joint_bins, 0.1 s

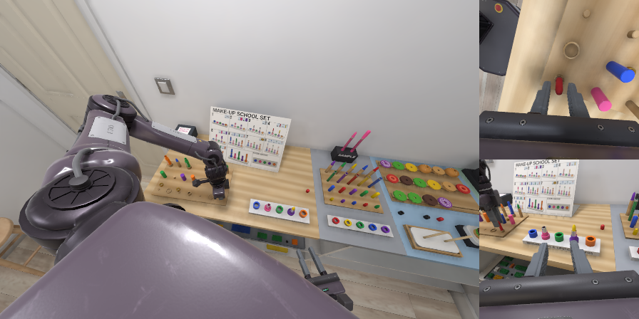R joints 23 62 -113 113 55 9 -144, 302 -103 143, 71 67 -22, 69 -73 0, 33. L joints 72 65 -116 108 -51 -19 79, 338 299 58, -1 0 -100, 76 65 -1, 25. Torso joints 886. Base. Head 34 53. Camera 116 42 769, 50 34 -80, 55 -83 0

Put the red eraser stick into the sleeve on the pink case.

128 128 128 128 128 128 128 78 128 128 128 128 128 128 128 1 128 128 128 128 128 128
